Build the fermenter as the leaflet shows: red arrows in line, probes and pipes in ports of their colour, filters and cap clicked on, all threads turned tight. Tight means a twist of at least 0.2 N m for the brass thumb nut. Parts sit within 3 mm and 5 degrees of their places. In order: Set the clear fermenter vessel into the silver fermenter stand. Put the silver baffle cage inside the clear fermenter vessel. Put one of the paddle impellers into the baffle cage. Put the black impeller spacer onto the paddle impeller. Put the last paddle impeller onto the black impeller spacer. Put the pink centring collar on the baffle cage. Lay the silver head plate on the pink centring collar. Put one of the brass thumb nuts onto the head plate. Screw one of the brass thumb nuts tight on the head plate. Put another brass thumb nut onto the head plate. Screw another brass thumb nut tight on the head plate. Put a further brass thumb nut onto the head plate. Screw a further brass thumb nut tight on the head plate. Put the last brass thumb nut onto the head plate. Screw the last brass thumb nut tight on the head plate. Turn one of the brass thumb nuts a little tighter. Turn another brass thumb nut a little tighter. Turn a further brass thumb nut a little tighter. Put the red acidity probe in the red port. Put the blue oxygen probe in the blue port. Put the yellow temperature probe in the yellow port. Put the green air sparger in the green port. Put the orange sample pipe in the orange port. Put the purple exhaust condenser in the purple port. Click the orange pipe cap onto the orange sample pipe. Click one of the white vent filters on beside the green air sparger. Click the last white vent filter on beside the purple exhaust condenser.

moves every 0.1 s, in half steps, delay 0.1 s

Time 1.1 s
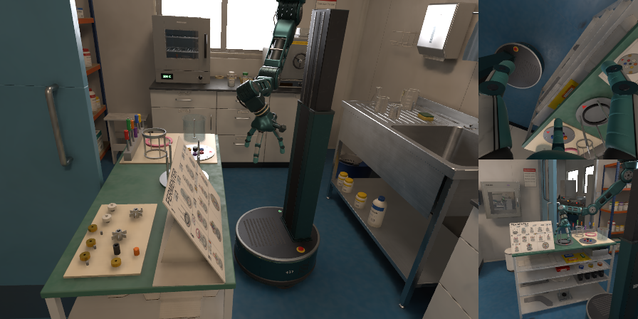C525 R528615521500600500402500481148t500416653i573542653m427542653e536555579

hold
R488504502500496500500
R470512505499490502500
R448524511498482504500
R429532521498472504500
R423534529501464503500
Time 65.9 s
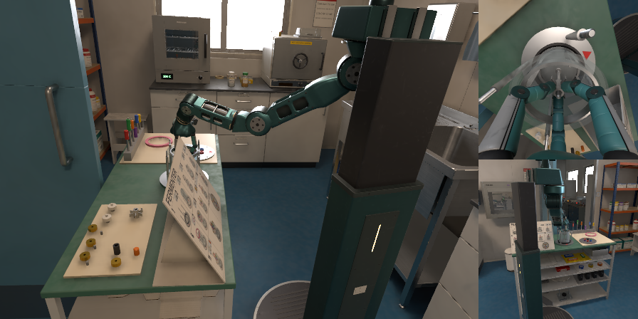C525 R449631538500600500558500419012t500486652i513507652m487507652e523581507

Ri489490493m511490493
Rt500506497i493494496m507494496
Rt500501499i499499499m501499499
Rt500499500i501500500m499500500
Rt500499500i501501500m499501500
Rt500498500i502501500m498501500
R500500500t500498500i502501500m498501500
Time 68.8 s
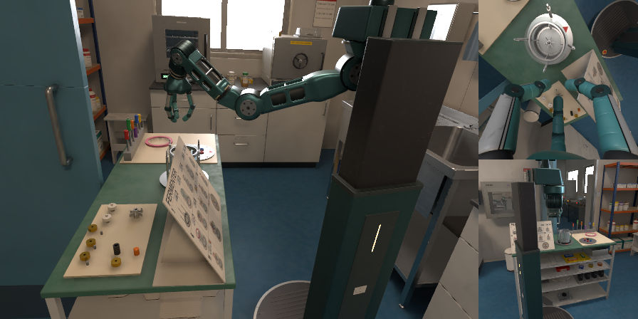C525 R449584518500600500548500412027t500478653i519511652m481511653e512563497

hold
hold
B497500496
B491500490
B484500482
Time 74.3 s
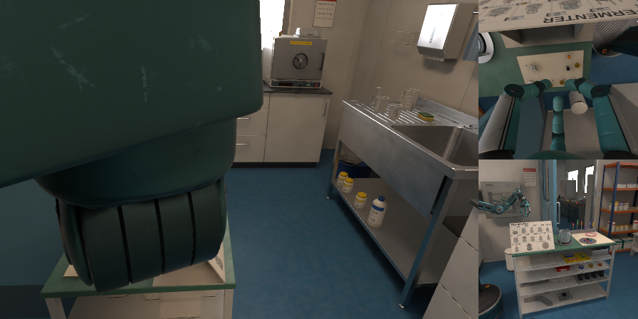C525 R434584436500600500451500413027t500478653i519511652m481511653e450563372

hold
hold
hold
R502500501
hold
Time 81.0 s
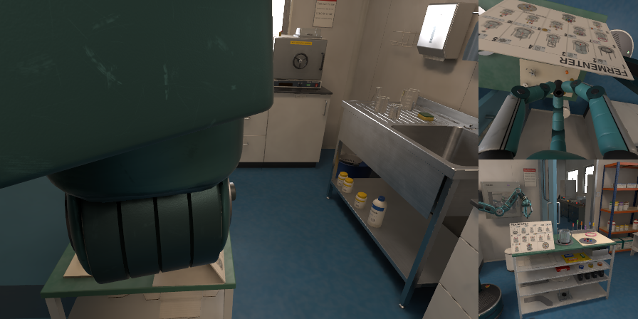C525 R454579442500600500477500403012t500486652i513508652m488507652e463565376

R520502509
hold
hold
hold
B503500497
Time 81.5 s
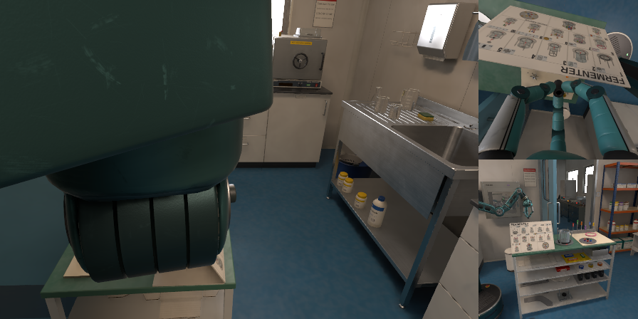C525 R456580443500600500477500403012t500486652i513508652m488507652e465565377

B512500486
B525499471
R509502504 B539499457
B551498446
R512504507 B559497436
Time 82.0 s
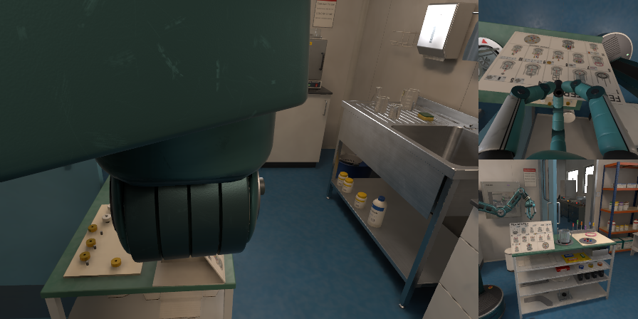C525 R484579453500600501466501406012t500486652i513508652m488507652e486565387

B564496427
B566496425
R501498494 B566496426
B562496430
B555497438
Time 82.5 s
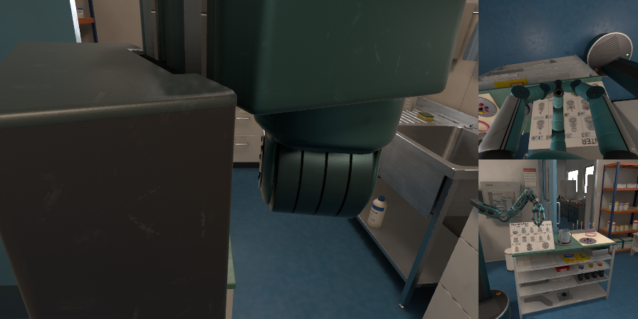C525 R553580466500600500443500418012t500486652i513508652m488507652e537565401

B544498450
R492496498 B532499464
B519499478
B507500493
R490496499 B504500504
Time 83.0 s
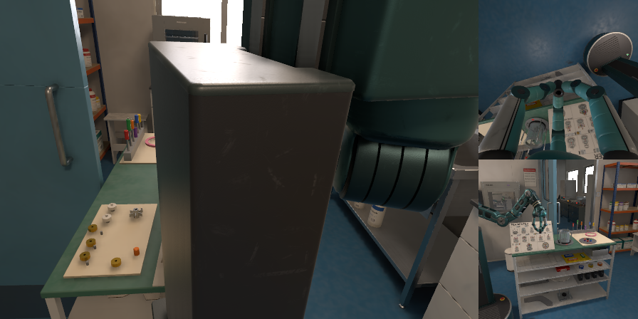C525 R584580466499600500434500425012t500486652i513508652m488507652e560565404

R492498500 B508500512
B514500519
B520500527
R506502502 B526500534
B531501542
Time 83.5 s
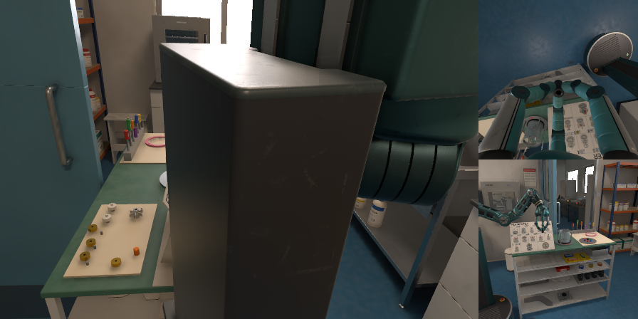C525 R580580471500600500438500421012t500486652i513508652m488507652e560565407

R496500502 B535501550
B539502556
Rm513491492 B544502562
Rm513491492 B548503568
Rm513491492 B552504572
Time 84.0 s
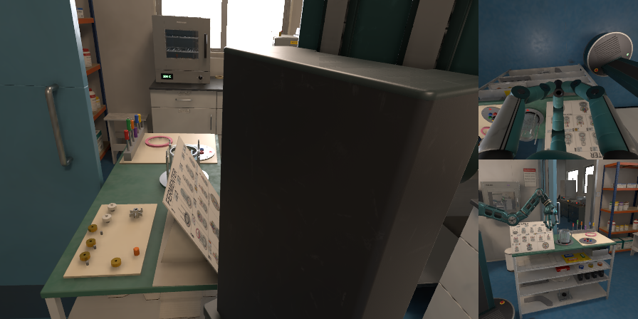C525 R567580489500600500456500410012t500486652i513508652m488507652e561565423

R500502502m513491492 B555504576
Rm513491492 B559504579
Rm513491492 B561505582
Rm513491492 B563506586
Rm513491492 B564506588
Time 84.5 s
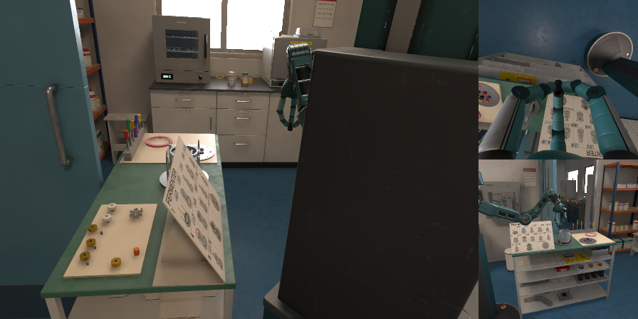C525 R547580507500600500480500402012t500486652i513508652m488507652e559565440

Rm513491492 B566506588
Rm513491492 B567506588
R497500500500498500500m513491492 B568506589
Rm513491492 B568506589
Rm513491492 B567506589
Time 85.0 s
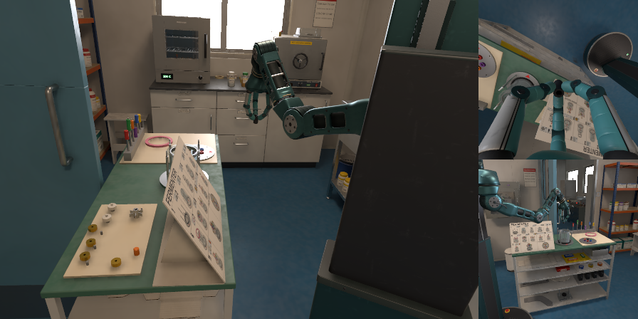C525 R517580522500600500512500401012t500486652i513508652m488507652e549565461

Rm513491492 B566506587
Rm513491492 B565506586
Rm513491492 B563506583
Rm513490492 B561505579
R500500500m513490492 B558505575
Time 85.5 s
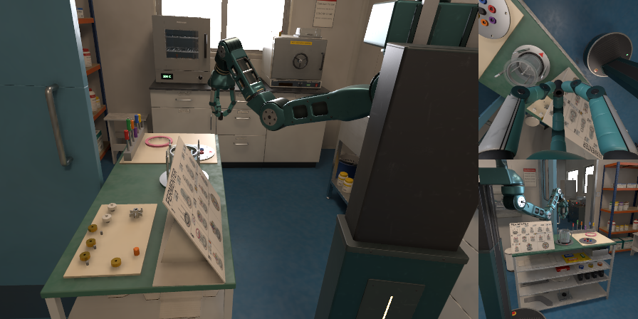C525 R484580526500600500542500409012t500486652i513508652m488507652e533565478

Rm513490492 B555505572
Rm513490492 B552504569
Rm513490492 B549504562
Rm513490492 B545503558
R500500500m513490492 B540503552
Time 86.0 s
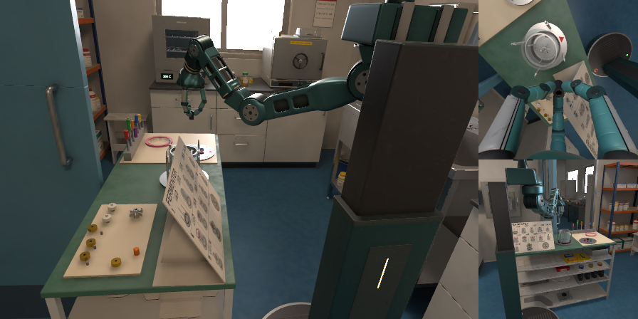C525 R458580522500600500564500423012t500486652i513508652m488507652e517565489

Rm513490492 B535503545
Rm513490492 B530502539
R502498498m513490492 B525502530
R502498500500502500500m513490492 B521502522
Rm513490492 B516501517
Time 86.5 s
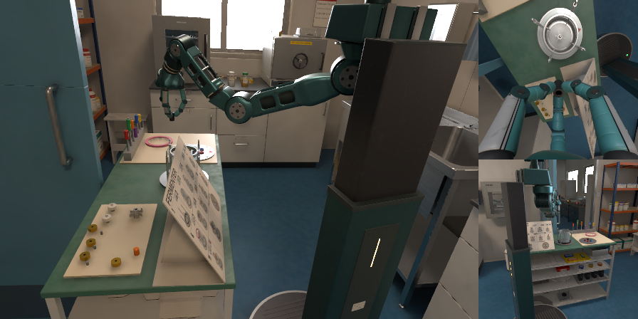C525 R441580516500600500575500434012t500486652i513508652m488507652e504565493

R502500502m513490492 B510501510
Rm513490492
Rm513490492
Rm513490492
R502498498m513490492
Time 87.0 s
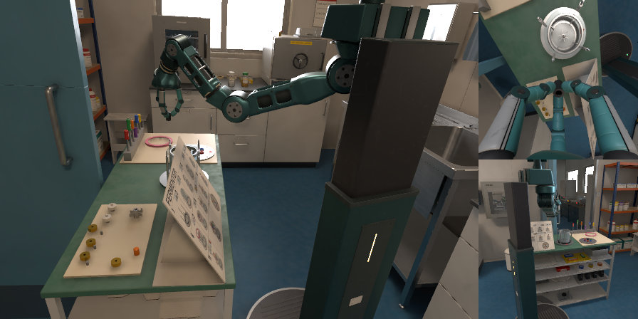C525 R440580517500600500576500435012t500486652i513508652m488507652e503565495

Rm513490492
Rm513490492
Rm513490492
Rm513490492
Rm513490492
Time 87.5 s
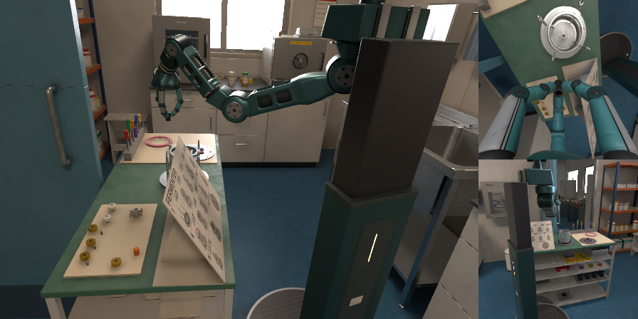C525 R440580516500600500576500435012t500486652i513508652m488507652e502565494

Rm513490492
Rm513490492
R502504506m513490492 B500500500
R507510516500504500500t499510495m513490492
R513526529500506500500t499510495m513490492
R520552545500510500500t499510495m513490492
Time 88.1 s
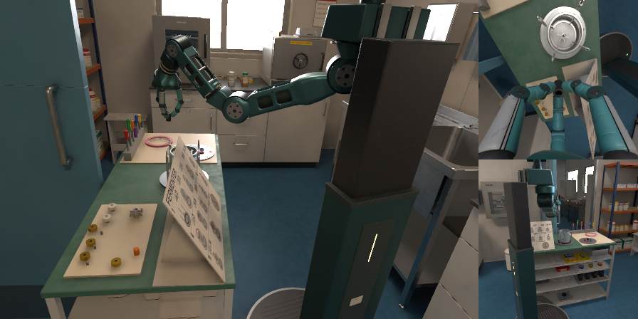C525 R441581518500600500575500434012t500486652i513508652m488507652e504567495

R524576555500512500500t499510495m513490492
R527588561500514500500t499510495m513490492
R526590559500512500500t499510495m513490492
R526588555500512500500t499510495m513490492
R522582545500510500500t499510495m513490492
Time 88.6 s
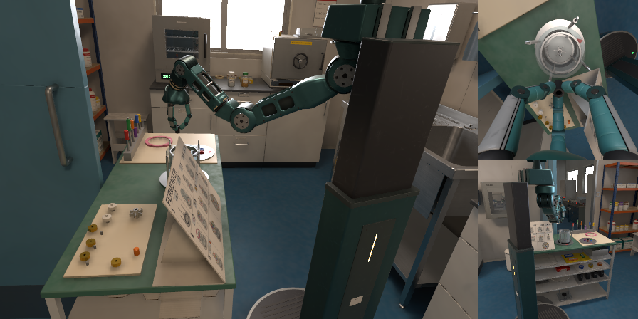C525 R446599531500600500569500427012t500486652i513508652m488507652e511577500

R515566529500508500500t499510495m513490492
R507546516t499510495m513490492
R502522506t499510495m513490492
Rt499510495m513490492
Rt499510495m513490492
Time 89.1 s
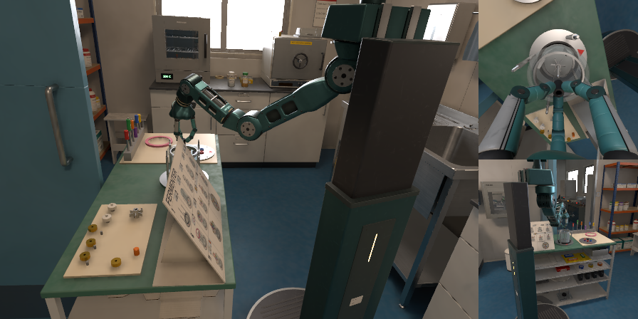C525 R449614538500600499564499423012t500486652i513508652m488507652e516584502

Rt499510495m513490492
R500506500t499510495m513490492
R500524500502500500500t499510495m513490492
R500536502t499510495m513490492
R500534500t499510495m513490492
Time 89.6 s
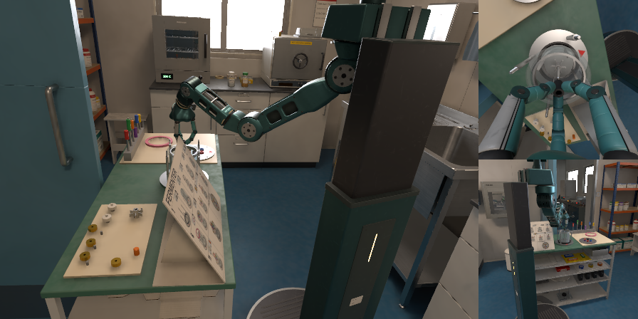C525 R449618538500600500564500424012t500486652i513508652m488507652e517585502

R500524500t499510495m513490492
R500520500t499510495m513490492
R500516500t499510495m513489492
Rt499510495m513489492
Rt499510495m512490492
